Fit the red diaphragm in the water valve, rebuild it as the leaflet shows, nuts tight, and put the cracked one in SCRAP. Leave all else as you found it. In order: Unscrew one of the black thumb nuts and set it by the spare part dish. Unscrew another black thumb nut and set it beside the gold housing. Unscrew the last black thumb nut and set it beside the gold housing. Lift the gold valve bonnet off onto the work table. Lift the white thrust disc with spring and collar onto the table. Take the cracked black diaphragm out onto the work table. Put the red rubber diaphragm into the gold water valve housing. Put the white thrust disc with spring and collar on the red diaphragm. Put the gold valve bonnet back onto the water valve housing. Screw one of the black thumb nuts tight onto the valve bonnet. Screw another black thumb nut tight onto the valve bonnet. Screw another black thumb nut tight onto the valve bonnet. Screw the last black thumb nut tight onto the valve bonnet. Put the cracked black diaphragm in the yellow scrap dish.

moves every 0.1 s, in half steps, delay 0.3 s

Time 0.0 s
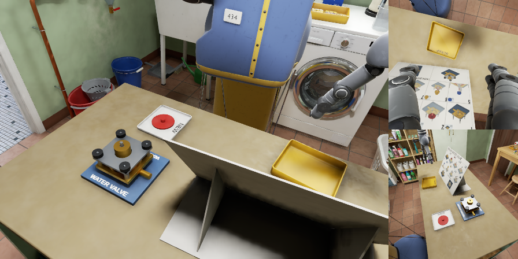C541 R587576346500600500593500464152t500408677i515590678m485590678e498471411

R501498502
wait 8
R498498504t500501500i500499500m500499500
R480500507500506500500t500509500i500491500m500491500
R456504511500512500500t500512500i500488500m500488500
R431508517500516500500t500511499i500489499m500489499e438490512
R412508521500522500500t500508499i500490499m500490499e428476526
R400508524500526500500t500507500i500489500m500489500e411488524
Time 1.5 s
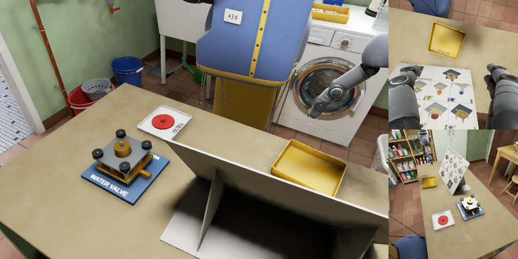C541 R584577347500600500592500461148t500414677i515584679m485584679e496471411

R395512525500526500500t500506500i500488500m500488500e401506516
R391514523500526500500t500506500i500488500m500488500e398512516
R394512523501528502500t500507500i500488500m500488500e403512519
R397512524501528502500t500508500i500488500m500488500e409514523
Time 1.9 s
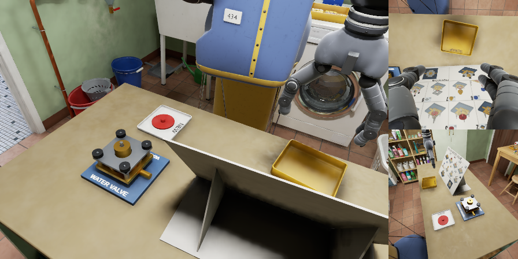C541 R565579351500600499584499446122t500425677i515570678m485570678e480468415

R397512524501526502500t500508500i500488500m500488500e409516527
R397512524501526502500t500509500i500488500m500488500e411516531
R395512525501528502500t500509500i500488500m500488500e412516535
R397512524501526502500t500510500i500488500m500488500e416516537
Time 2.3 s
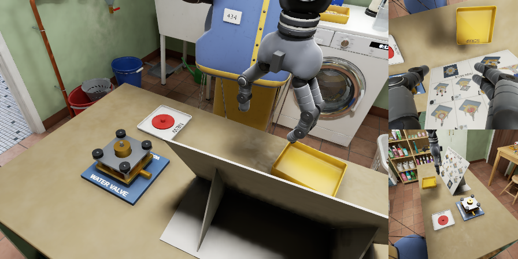C541 R541582356500600499571499430099t500434677i515555678m485555678e457470421

R399512523501526502500t500510500i500488500m500488500e418518541
R396512522501528502500t500510500i500488500m500488500e429500552
R395512525501528502500t500512500i500488500m500488500e441486562
R397510524501526502500t500512500i500494500m500494500e438496558
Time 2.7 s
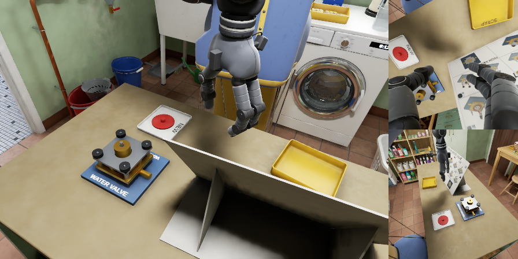C541 R518585362500600499556499417074t500445677i515541678m485541678e437473429

R395512525501526502500t500512500i500495500m500495500e430514554
R396514522501528502500t500512500i500496500m500496500e429522552
R402512520501526502500i500499500m500499500e435522551
R413510520501522502500t500510497i500491498m500491498e445520544
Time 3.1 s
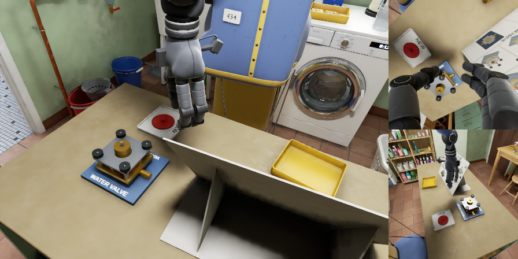C541 R494589367500600500537500407048t500459677i515530678m485530678e423473442

R434508517500518503500t500503500i500499500m500499500e457518536
R459514512500512503500t500509497i500493498m500493498e471518518
R482520505t500520493i500486495m500486495e484518502
R496516501501502502500t500500501i500503501m500503501e492512496
